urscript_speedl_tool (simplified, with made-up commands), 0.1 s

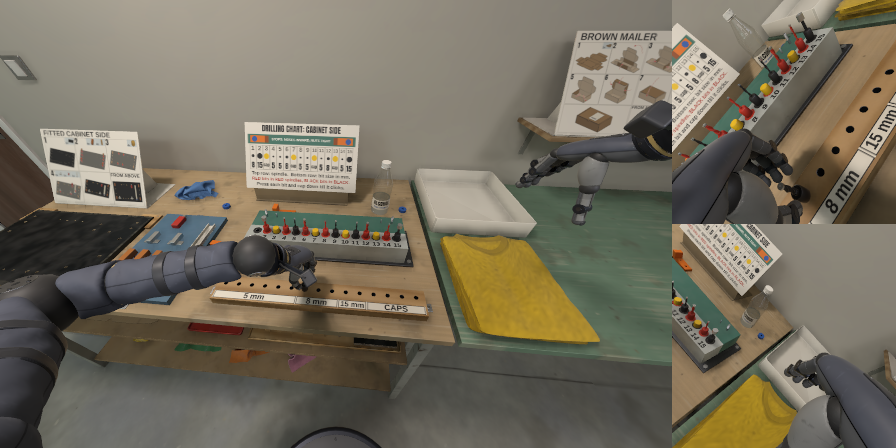R 397 244 348, 0 100 0, -18 0 98, 96, tips 15 -12 123, 21 106 124, 4 106 125, -13 107 122, -28 104 102. L -86 507 353, 0 100 0, -45 0 -89, 28, tips 15 -25 124, 22 -68 125, 4 -68 125, -13 -69 121, -28 -71 109. Base. Camera 580, 0 66 75, 100 0 0

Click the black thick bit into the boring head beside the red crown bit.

right: speedl(in_tool([0.000, 0.000, 0.000, 0.00, 0.00, 0.00]), a=5)
right: rq_move(0)
right: set_thumb([0.000, 0.000, 0.000])
right: set_index([0.000, 0.000, 0.000])
right: set_middle([0.000, 0.000, 0.000])
right: set_ring([0.000, 0.000, 0.000])
right: set_little([0.000, 0.000, 0.000])
left: speedl(in_tool([0.003, -0.002, 0.074, 0.00, 0.00, 0.00]), a=5)
left: rq_move(179)
left: set_thumb([0.000, 0.000, 0.000])
left: set_index([0.000, 0.000, 0.000])
left: set_middle([0.000, 0.000, 0.000])
left: set_ring([0.000, 0.000, 0.000])
left: set_little([0.000, 0.000, 0.000])
set_base([0.000, 0.000, 0.00])
